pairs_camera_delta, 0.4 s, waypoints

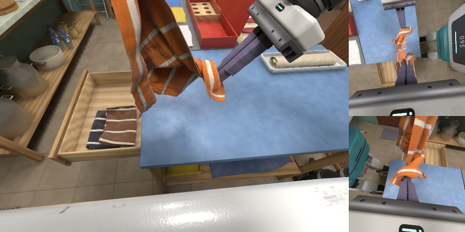R 96 -88 334, -57 48 67, -8 -84 54, 2. L -79 -176 173, 14 53 84, 9 84 -54, 2. Base. Head -5 56. Camera 1249, 0 -56 -83

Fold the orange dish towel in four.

R: position x=+0 y=+3 z=+5 rotation rx=-0.2 ry=-1.2 rz=+0.7 grip=+13 | L: position x=+3 y=-8 z=-7 rotation rx=+0.0 ry=-0.8 rz=+0.5 grip=-1 | base forward=+0 left=+0 turn_left=+0.0
